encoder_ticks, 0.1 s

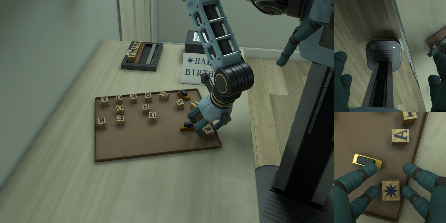R joints -51 137 24 122 -79 71 94, 334 -315 38, -25 -34 -91, -80 60 0, 34, tips 19 -25 131, 19 25 131, -19 25 131, -19 -25 131. L joints 125 -1 -93 71 -55 98 -16, 404 -80 326, 0 0 -100, 0 -100 0, 112, tips 19 66 131, 19 -66 131, -19 -66 131, -19 66 131. Torso joints 646. Base. Camera 1010 -82 629, -70 -37 -61, -47 88 1
1469,3607,2326,3433,1154,2857,3119,34,19,-25,131,19,25,131,-19,25,131,-19,-25,131,3473,2033,989,2853,1417,3161,1861,112,19,66,131,19,-66,131,-19,-66,131,-19,66,131,646,0,0,2048

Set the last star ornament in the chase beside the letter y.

1468,3607,2326,3433,1154,2856,3119,32,19,-23,131,19,23,131,-19,22,131,-19,-23,131,3473,2033,989,2853,1417,3161,1861,112,19,66,131,19,-66,131,-19,-66,131,-19,66,131,646,0,0,2048
